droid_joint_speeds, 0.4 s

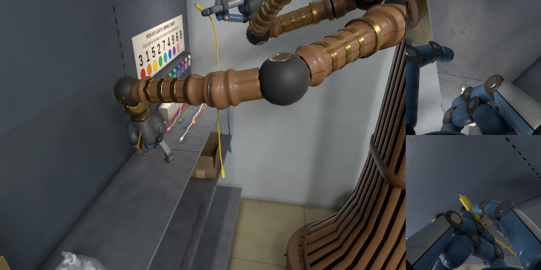R joints 4 69 -66 127 6 -100 -112, 635 218 1527, 88 40 -24, -27 3 -96, 0, tips 0 28 137, 10 1 178, 0 -23 93, -11 1 178. L joints 51 78 -94 66 103 -76 -111, 796 376 1103, 0 -40 -92, 53 78 -34, 0, tips 0 -29 136, 54 0 179, 0 21 87, -55 0 179. Torso joints 552. Base. Camera 399 1190 1641, 24 -84 -48, -97 -24 -5

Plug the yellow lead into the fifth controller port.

[0.10, -0.06, -0.01, 0.10, 0.05, -0.02, -0.01, 1.00, 0.000, 0.000, 0.000, 0.000, 0.000, 0.000, 0.000, 0.000, 0.000, 0.000, 0.000, 0.000, 0.00, 0.00, 0.00, 0.00, 0.00, 0.00, 0.00, 1.00, 0.000, 0.000, 0.000, 0.000, 0.000, 0.000, 0.000, 0.000, 0.000, 0.000, 0.000, 0.000, 0.000, 0.000, 0.000, 0.000]
